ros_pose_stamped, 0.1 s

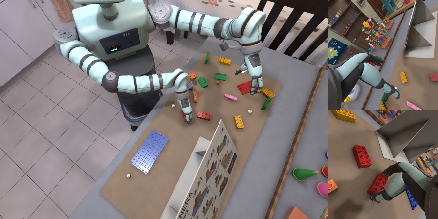R 551 184 31, 0 0 -100, 99 -12 0, 61, tips 13 3 104, 18 76 105, 3 77 105. L 615 377 284, 0 0 -100, -100 -8 0, 81, tips 13 10 103, 18 -89 104, 3 -90 105. Base. Camera 859 -6 819, -43 11 -90, 36 93 -6
right_pose: {position: {x: 0.5511, y: 0.1841, z: 0.0306}, orientation: {x: 0.749, y: 0.663, z: 0.000, w: 0.002}}
right_gripper: {position: 0.0606}
right_thumb: {thumb_x: 0.0128, thumb_y: 0.0035, thumb_z: 0.1043}
right_index: {index_x: 0.0176, index_y: 0.0763, index_z: 0.1052}
right_middle: {middle_x: 0.0033, middle_y: 0.0770, middle_z: 0.1053}
left_pose: {position: {x: 0.6149, y: 0.3771, z: 0.2837}, orientation: {x: -0.734, y: 0.679, z: 0.001, w: 0.001}}
left_gripper: {position: 0.0806}
left_thumb: {thumb_x: 0.0127, thumb_y: 0.0103, thumb_z: 0.1033}
left_index: {index_x: 0.0178, index_y: -0.0891, index_z: 0.1043}
left_middle: {middle_x: 0.0035, middle_y: -0.0896, middle_z: 0.1052}
base: {forward: 0.0000, left: 0.0000, turn_left: 0.000}

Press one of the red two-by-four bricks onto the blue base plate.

right_pose: {position: {x: 0.5515, y: 0.1845, z: 0.0322}, orientation: {x: 0.749, y: 0.663, z: 0.000, w: 0.002}}
right_gripper: {position: 0.0448}
right_thumb: {thumb_x: 0.0133, thumb_y: 0.0209, thumb_z: 0.1028}
right_index: {index_x: 0.0176, index_y: 0.0655, index_z: 0.1047}
right_middle: {middle_x: 0.0033, middle_y: 0.0725, middle_z: 0.1048}
left_pose: {position: {x: 0.6152, y: 0.3771, z: 0.2837}, orientation: {x: -0.733, y: 0.680, z: 0.000, w: 0.000}}
base: {forward: -0.0001, left: 0.0000, turn_left: 0.000}
